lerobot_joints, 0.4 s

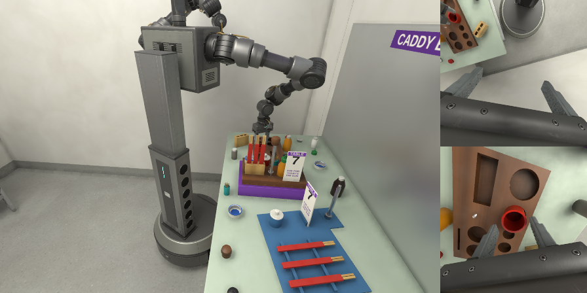R joints 66 67 -123 128 -48 -39 79, 240 -392 904, 0 -1 -100, -87 50 0, 59. L joints 126 -4 -87 119 -70 31 -140, 315 -35 1299, 0 0 -100, 0 100 0, 110. Torso joints 916. Base. Camera -762 -816 1507, 70 50 -51, 58 -81 0
{"right_j1.pos": 66.4, "right_j2.pos": 66.8, "right_j3.pos": -122.8, "right_j4.pos": 128.3, "right_j5.pos": -47.5, "right_j6.pos": -38.6, "right_j7.pos": 79.1, "right_grip.pos": 53, "left_j1.pos": 126.3, "left_j2.pos": -4.2, "left_j3.pos": -87.1, "left_j4.pos": 118.9, "left_j5.pos": -70.5, "left_j6.pos": 31.1, "left_j7.pos": -140.5, "left_grip.pos": 100, "t1.pos": 915.6, "forward.pos": 0.0, "left.pos": 0.0, "turn_left.pos": 0.0}

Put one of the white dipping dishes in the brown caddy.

{"right_j1.pos": 69.1, "right_j2.pos": 76.1, "right_j3.pos": -120.5, "right_j4.pos": 123.1, "right_j5.pos": -47.1, "right_j6.pos": -29.7, "right_j7.pos": 66.7, "right_grip.pos": 53, "left_j1.pos": 126.3, "left_j2.pos": -4.2, "left_j3.pos": -87.1, "left_j4.pos": 118.8, "left_j5.pos": -70.5, "left_j6.pos": 31.1, "left_j7.pos": -140.5, "left_grip.pos": 100, "t1.pos": 915.5, "forward.pos": 0.0, "left.pos": 0.0, "turn_left.pos": 0.0}
